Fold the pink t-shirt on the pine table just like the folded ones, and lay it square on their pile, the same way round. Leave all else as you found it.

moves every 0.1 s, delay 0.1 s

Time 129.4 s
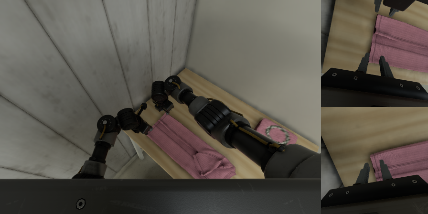C558 R512689362516598509574494434030e548606308 L489688337533591525574491433030e443638258 E500558

R499525499 L500526499
R500518500 L500518499
R500511501 L500511499
R500507501 L499507500
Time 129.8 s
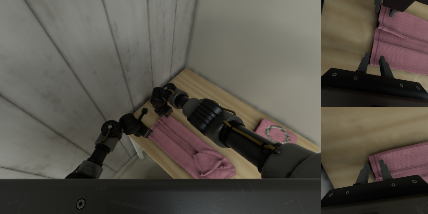C558 R512698362516598508575493434030e542604308 L489698336533591525575491434030e438638258 E500558

R500506500 L500506500
R500506500 L500506500
R500506500e492499498 L500505500
Re495500498 L500503500
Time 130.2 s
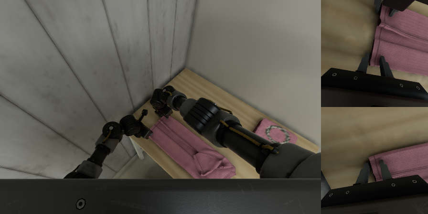C558 R512701362516598508575493434030e539603307 L489701336533591525575491434030e437638258 E500558

R500502499500500499500
hold
hold
hold
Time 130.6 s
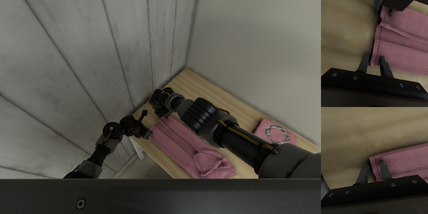C558 R512702362517598509575493434030e537602307 L489702337533591525575491434030e437638258 E500558

R500503500500500500497e502504498 L500502500500500500497
R500504500e502505497 L500503500
Re501504497 L500503500
R500504500500500501497 L500503500500500501497
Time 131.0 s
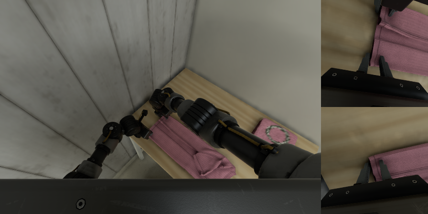C558 R512702362517598508575492434028e537603307 L489702337533591525575491434028e437638258 E500558

hold
R500504500500500501497 L499503501500500500497
hold
R500504500501500500497 L499503501500500501497
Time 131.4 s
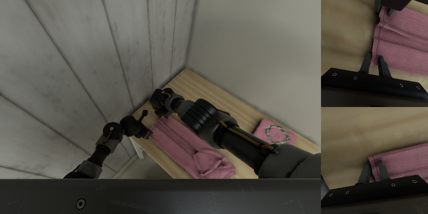C558 R511702363517598508575493434024e537603307 L489702337533591526575491434023e437638258 E500558

hold
R500504500500500500497 L499503501499500501497
hold
R500504500500500501497 L499504501500500500497
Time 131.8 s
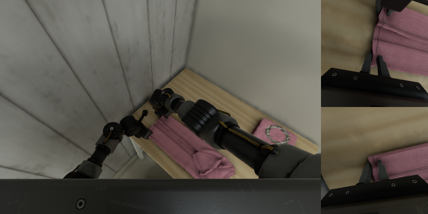C558 R511702363517598509575493434020e537603307 L489702337533591525574491434018e437638259 E500558

hold
R501504500500500501497 L499503500500500501497
hold
R500504501500500500497 L498504501499500501497
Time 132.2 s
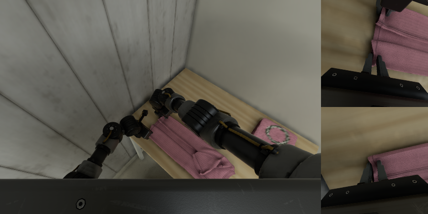C558 R511702362517598509575493434016e538604307 L489702337534591526574491434014e437638259 E500558

hold
R500504500500500500497 L498504501500500500497
hold
R501504501500501501497
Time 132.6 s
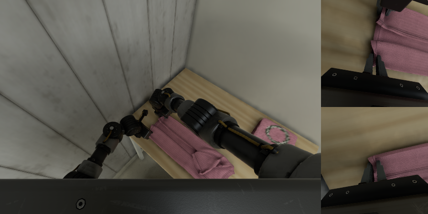C558 R511702363517598508575492434013e537603307 L489701337533591525574491434010e437638259 E500558

hold
R501504501501500500497
hold
R501504500500500500500
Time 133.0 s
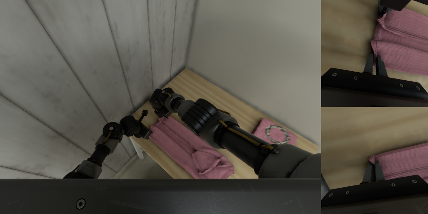C558 R511702363517598508575493434007e537603307 L489701337534591526574491434010e437638259 E500558

hold
hold
L499504500499499501495
L499504500499499501495
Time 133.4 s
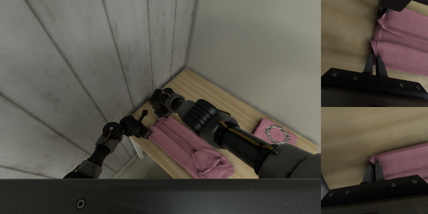C558 R511702362517598508575493434007e537603307 L489701337534591526574491434010e437638259 E500558

hold
hold
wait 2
R500499500501500502500e516513496 L499498500500500500490
R501492500502500503500e531524491 L500492499
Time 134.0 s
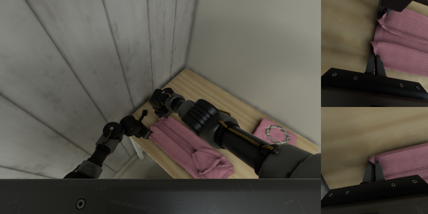C558 R511702362517598508575493434007e537603307 L489701337533591526575491434004e437638259 E500558

R503486499503500503500 L501486499501500500500
R504482498504500504500 L503482498
R504481496504500505500 L503481497502500499500
R504481496505500505500 L503482496
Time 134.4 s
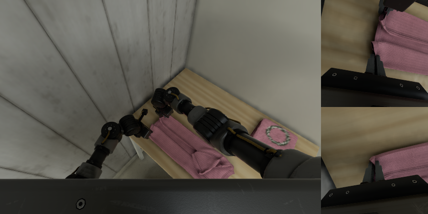C558 R512698361513598511575497434007e550613302 L489698336533591526575492434004e438639255 E500558

R504483497504500505500 L503485497501500500500
R505486497504500504500 L503488498501500501500
R504491499 L503493498
R502497499 L501497499
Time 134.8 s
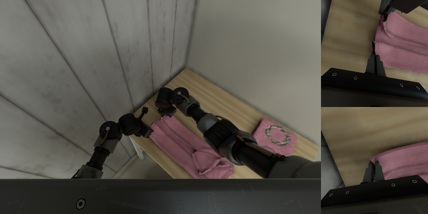C558 R513690360505598518575508434006e559620296 L491690335534590528575493434004e440639254 E500558

hold
hold
hold
hold
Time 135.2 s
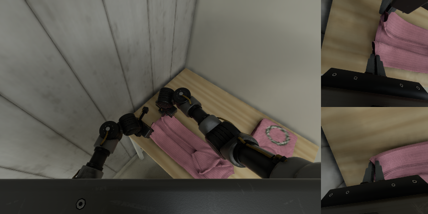C558 R514689360505598519575509434006e560621296 L491689335533590529575493434004e440639254 E500558

hold
hold
L500500500e487499508
Le475496516
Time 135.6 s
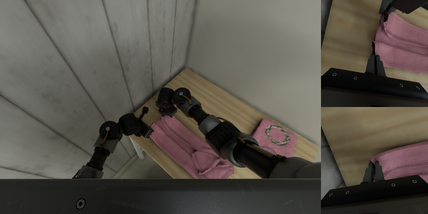C558 R514689360505598519575509434006e559621296 L491689335533590529575493434004e440639254 E500558

Le470494521
Le471492522
Le471490524
L500500499e472488525
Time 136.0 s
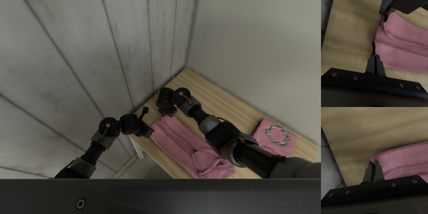C558 R514689360505598519575509434006e560621295 L491689335533590529575494434004e429637261 E500558

Le474486526
Le476485526
Le478483527
Le480482528
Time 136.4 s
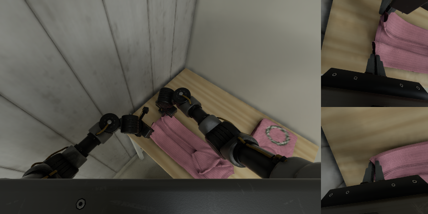C558 R514689360505598519575509434006e560621296 L491689335533590529575494434004e418631272 E500558

Le482481528
R502495498501500502500 L501495498500500499500e487486520
R504488496503500504500 L504488496501500499500e494493509
R507483494504500505500 L507483493502500500500
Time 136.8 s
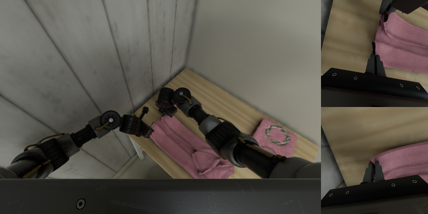C558 R514689360504598519575510434006e560621295 L492688334534590529575493434004e411624282 E500558

R509480493505501505500 L509480492502500500500
R510480491505501506500 L509480491502500500500
R510481491505500506500 L510480491503500500500
R511482491506500506500 L511481490503500499500
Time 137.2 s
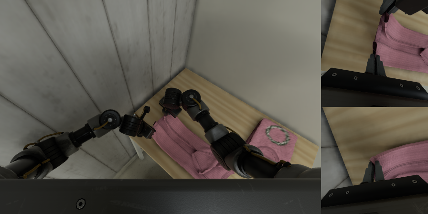C558 R516682357498597525574518435006e565627287 L494682332534589531575495434004e411624282 E500558

R512481490507500506500e509512477 L512481489502500498500
R514481487507501506500e509512474 L514480488502500497500
R515481487507501506500 L515480487502500497500
R517482485508501506500 L517481485501500497500
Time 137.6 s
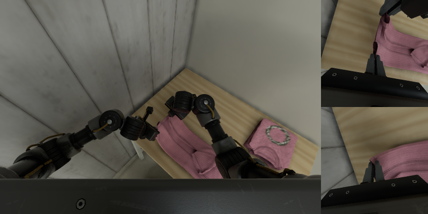C558 R522673352488593535571532437006e568633276 L500673327536586535575496434004e413625281 E500558

R518482485508501506500 L518482484501500496500
R519483484508501506500 L518484484501500496500
R518484483508501506500 L519485483501500496500
R518486483507500506500 L519486483500500496500
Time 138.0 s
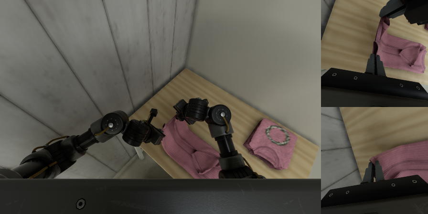C558 R528666347482588544567544440006e570637262 L506666322540584537575493434004e418627280 E500558

R518488484506500506500e498505476 L519488483499500495500
R519490484505500505500e505503483 L518490483497500494500
R519491484504500504500e519502488 L518491483496500494500
R518493484503500505500e529500489 L519492484495500494500
